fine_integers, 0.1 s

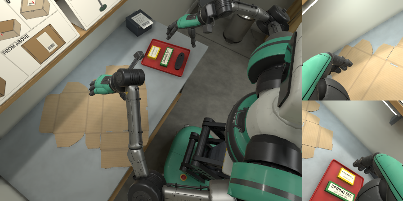R 402 -295 233, 0 0 -100, 100 0 0, 96, tips 15 -12 123, 21 106 124, 4 106 125, -13 107 122, -28 104 102. L 572 45 201, 0 0 -100, -100 0 0, 96, tips 15 12 123, 21 -106 124, 4 -106 125, -13 -107 122, -28 -104 102. Base. Camera 329 296 814, 13 -42 -90, -92 -38 5
40176,-29510,23318,-22209,-22195,27,9600,1492,-1204,12306,2112,10563,12425,394,10631,12533,-1256,10667,12163,-2816,10435,10224,57219,4454,20086,22205,-22197,-17,9600,1510,1199,12309,2107,-10568,12423,400,-10622,12529,-1251,-10688,12155,-2812,-10441,10219,0,0,0

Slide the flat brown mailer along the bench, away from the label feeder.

40053,-29497,23361,-22222,-22207,4,9600,1492,-1200,12307,2112,10562,12425,393,10631,12533,-1256,10666,12164,-2816,10434,10224,57098,4460,20135,22214,-22207,-1,9600,1510,1199,12309,2107,-10567,12423,400,-10622,12529,-1251,-10688,12155,-2812,-10441,10219,2234,244,526
